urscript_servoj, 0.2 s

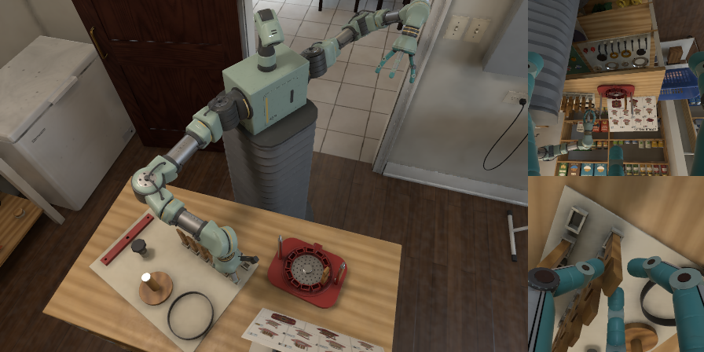R joints 98 77 -111 100 -118 91 -110, 412 -490 127, -1 0 -100, 26 -96 0, 28, tips 0 -22 147, 19 11 146, -19 11 147. L joints 110 106 -77 109 -99 129 22, 257 466 363, 22 -54 -82, 65 71 -29, 142, tips 0 82 147, 71 -41 147, -71 -41 147. Torso joints 490. Base. Camera 845 -632 1279, -47 34 -81, 62 78 -4
servoj([1.7108, 1.3445, -1.9432, 1.7459, -2.0538, 1.5949, -1.9147]) # right
rq_move(205) # right
set_thumb([0.000, -0.022, 0.147]) # right
set_index([0.019, 0.011, 0.146]) # right
set_middle([-0.019, 0.011, 0.147]) # right
servoj([1.9153, 1.8562, -1.3422, 1.8961, -1.7219, 2.2519, 0.3825]) # left
rq_move(0) # left
set_thumb([0.000, 0.082, 0.147]) # left
set_index([0.071, -0.041, 0.147]) # left
set_middle([-0.071, -0.041, 0.147]) # left
set_torso([0.490])
set_base([0.000, 0.000, 0.0000])

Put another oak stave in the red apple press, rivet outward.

servoj([1.6999, 1.3446, -1.9434, 1.7455, -2.0524, 1.5789, -1.9072]) # right
rq_move(204) # right
set_index([0.020, 0.011, 0.146]) # right
set_base([0.000, 0.000, 0.0001])
